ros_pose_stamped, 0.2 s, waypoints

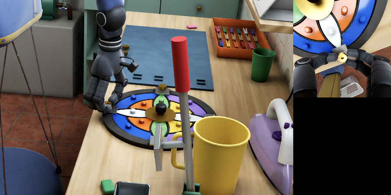R 580 -414 866, 0 0 -100, -34 -94 0, 21, tips 0 -23 159, 15 21 160, -15 21 160. Base. Camera 869 -1579 1522, -14 88 -46, 98 19 7
pose: {position: {x: 0.5797, y: -0.4142, z: 0.8657}, orientation: {x: 0.985, y: -0.174, z: -0.001, w: 0.001}}
gripper: {position: 0.0210}
thumb: {thumb_x: 0.0000, thumb_y: -0.0225, thumb_z: 0.1587}
index: {index_x: 0.0152, index_y: 0.0211, index_z: 0.1603}
middle: {middle_x: -0.0152, middle_y: 0.0208, middle_z: 0.1600}
base: {forward: 0.0000, left: 0.0000, turn_left: 0.000}

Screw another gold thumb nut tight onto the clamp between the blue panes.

pose: {position: {x: 0.5790, y: -0.4138, z: 0.8662}, orientation: {x: 0.999, y: 0.039, z: -0.001, w: 0.001}}
gripper: {position: 0.0180}
thumb: {thumb_x: 0.0000, thumb_y: -0.0195, thumb_z: 0.1577}
index: {index_x: 0.0152, index_y: 0.0191, index_z: 0.1593}
middle: {middle_x: -0.0152, middle_y: 0.0189, middle_z: 0.1590}
